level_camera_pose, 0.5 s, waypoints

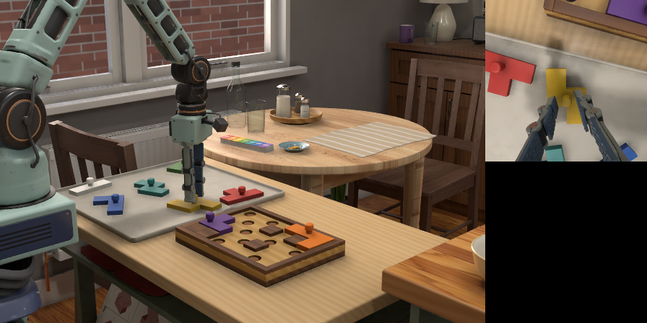R -119 531 1552, -1 100 0, -35 0 -94, 32. Base. Camera 578, 0 29 96, 100 1 0
R470633638499600500465500406032 B500500500

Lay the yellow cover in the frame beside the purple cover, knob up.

R470635638500600500466500406014
